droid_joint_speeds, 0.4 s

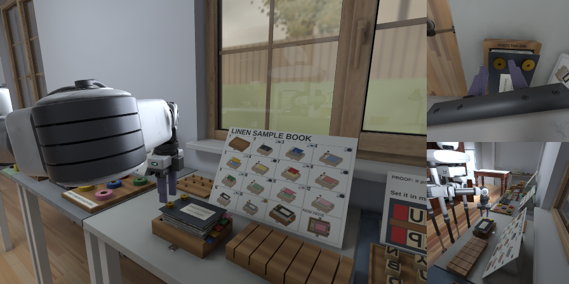R joints 83 97 -88 130 -83 87 116, 588 -110 115, 0 1 -100, 94 35 0, 39. Torso joints 606. Base. Camera 222 -593 392, 74 64 -21, 65 -76 -1

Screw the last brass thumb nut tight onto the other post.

[0.24, 0.11, 0.56, 0.28, 0.46, 0.25, -0.49, 0.34, -0.004, 0.000, 0.000, 0.000]
